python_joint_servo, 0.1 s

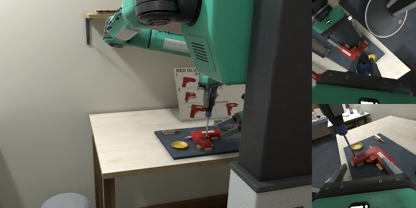R joints -13 -9 18 105 58 -89 89, 411 -142 85, 30 83 -47, 94 -34 0, 110. L joints 75 8 -104 109 70 -81 -46, 394 -65 211, 2 2 -100, -50 87 1, 33. Torso joints 817. Base. Camera -686 461 562, 92 -26 -29, -27 -96 1
right.servo_j([-0.233, -0.159, 0.310, 1.829, 1.009, -1.560, 1.560])
right.gripper.move(0.110)
left.servo_j([1.314, 0.145, -1.814, 1.895, 1.220, -1.417, -0.809])
left.gripper.move(0.033)
torso.move(0.817)
base.move(0.000, 0.000, 0.000)

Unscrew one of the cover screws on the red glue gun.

left.servo_j([1.362, 0.133, -1.859, 1.897, 1.245, -1.369, -1.264])
left.gripper.move(0.000)
